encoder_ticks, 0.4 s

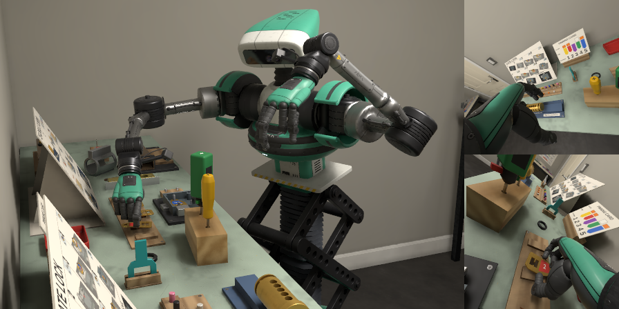R joints 96 34 -92 81 90 -42 -4, 628 -30 17, 5 9 -99, 64 76 10, 20, tips 17 23 107, 17 70 108, 6 45 64, -10 42 58, -22 41 52. L joints 98 68 -48 98 77 -92 23, 538 362 292, 7 -1 -100, -100 1 -7, 82, tips 15 2 124, 24 -95 125, 6 -95 125, -10 -40 66, -22 -39 60. Torso joints 200. Base. Camera 1436 1102 577, -69 -67 -26, -69 72 -1
3135,2430,1001,2968,3076,1571,2008,20,17,23,107,17,70,108,6,45,64,-10,42,58,-22,41,52,3165,2826,1499,3158,2920,997,2311,82,15,2,124,24,-95,125,6,-95,125,-10,-40,66,-22,-39,60,200,0,0,2048

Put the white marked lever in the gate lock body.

3112,2438,1032,2955,3143,1552,1892,4,16,24,105,18,64,106,6,45,64,-10,41,58,-21,41,52,3165,2826,1499,3158,2920,997,2311,82,15,2,124,24,-95,125,6,-96,125,-10,-40,65,-21,-39,59,200,0,0,2048
